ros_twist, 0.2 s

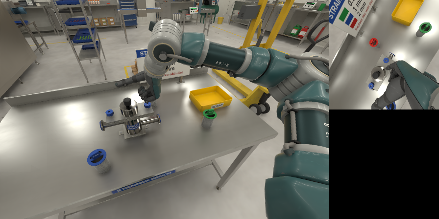R 531 -44 248, 34 77 -54, 22 -62 -75, 72, tips 15 -12 123, 15 106 124, 6 44 74, -10 40 66, -21 39 60. Base. Camera 133 -29 517, 70 -23 -68, -31 -95 0

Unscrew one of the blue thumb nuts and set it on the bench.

twist: {linear: {x: 0.058, y: -0.126, z: 0.009}, angular: {x: -1.02, y: -0.63, z: 0.24}}
gripper: {position: 0.072}
thumb: {thumb_x: 0.000, thumb_y: 0.000, thumb_z: 0.000}
index: {index_x: 0.000, index_y: 0.000, index_z: 0.000}
middle: {middle_x: 0.000, middle_y: 0.000, middle_z: 0.000}
ring: {ring_x: 0.000, ring_y: 0.000, ring_z: 0.000}
little: {little_x: 0.000, little_y: 0.000, little_z: 0.000}
cmd_vel: {linear: {x: 0.000, y: 0.000}, angular: {z: 0.00}}
